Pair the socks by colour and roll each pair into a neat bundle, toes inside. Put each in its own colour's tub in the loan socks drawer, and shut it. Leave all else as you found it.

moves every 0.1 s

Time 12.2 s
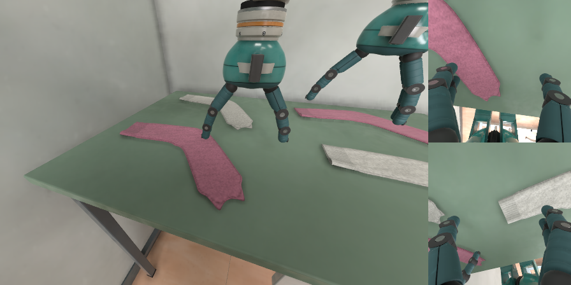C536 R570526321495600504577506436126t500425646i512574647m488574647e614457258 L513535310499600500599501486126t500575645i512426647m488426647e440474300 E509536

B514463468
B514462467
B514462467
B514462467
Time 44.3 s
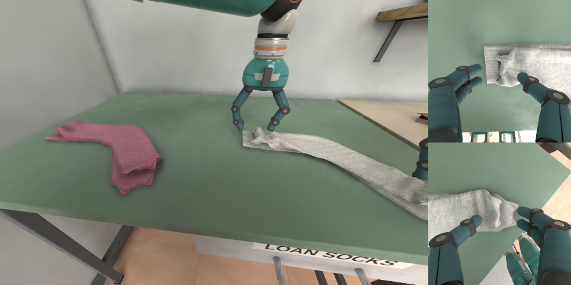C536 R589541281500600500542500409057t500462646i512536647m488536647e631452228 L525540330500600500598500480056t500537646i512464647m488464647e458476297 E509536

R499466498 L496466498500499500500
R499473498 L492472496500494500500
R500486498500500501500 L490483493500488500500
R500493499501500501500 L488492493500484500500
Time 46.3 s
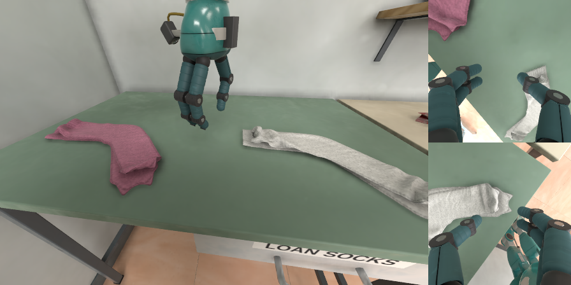C536 R589527279498600505542505409057t500462646i512536647m488536647e633445219 L496525313500600507552494585056t500537646i512464647m488464647e422473298 E509536

R499500498501500500500 L485500491500481500500
L485500491500481500500
R500499498 L485499491501481499500
R501499498501500501500 L485499491501482499500
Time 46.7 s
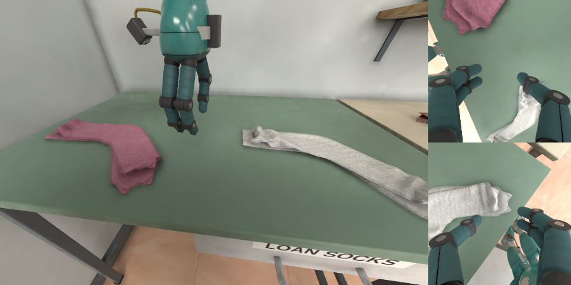C536 R588527278498600506542506409057t500462646i512536647m488536647e633445218 L490525309499600507529493596056t500537646i512464647m488464647e416473297 E509536

L484500491500482500500
R500500498 L485500491500481500500
L485499491501481499500
R499500499501500500500 L485499490501482499500
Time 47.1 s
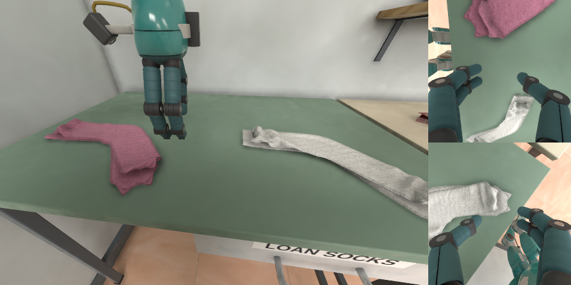C536 R588526277497600507542507409057t500462646i512536647m488536647e633444217 L482525304498600509497491600056t500537646i512464647m488464647e410474295 E509536

R499499498 L485500491500481500500
R500499498 L485500491500481500500
R500500499501500501500 L485499491500482500500
R500500499 L484499491500482499500
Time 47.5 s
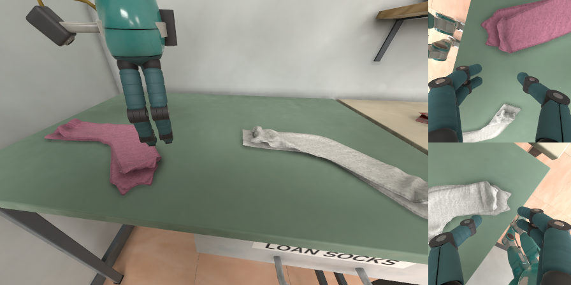C536 R588526277496600508542509410057t500462646i512536647m488536647e633444215 L475525300496600509469491595056t500537646i512464647m488464647e404474292 E509536

R500499498 L485499491501482499500
R500499498 L488500492500484500500
R500500499501500500500 L491500494500488500500
L495500497500494500500
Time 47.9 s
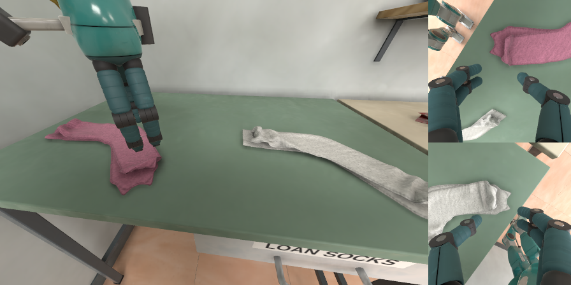C536 R588526276496600509542510410057t500462646i512536647m488536647e633444214 L470524297495600509448490585056t500537646i512464647m488464647e399474290 E509536

L498500499
hold
hold
R499509502500501500500 L496509500500501500500
R499518504500502500500 L491519500500502500500
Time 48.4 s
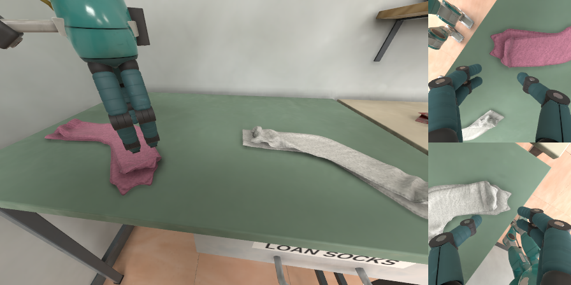C536 R588527276496599509541510410057t500462646i512536647m488536647e633444215 L469526297495600508447490584056t500537646i512464647m488464647e398474289 E509536

R498527506500503500500 L486527500500504500500
R498531507500504500500 L483531500500505500500e483508486
R498531506500503500500 L485531499500504500500
R499527505500502500500 L488527500501503500500
